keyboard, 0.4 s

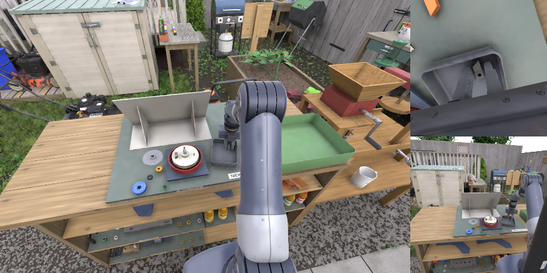R 118 656 605, 0 100 0, 100 0 -9, 22. Base. Camera 690, 0 70 72, 100 0 0

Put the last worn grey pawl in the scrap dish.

> r10
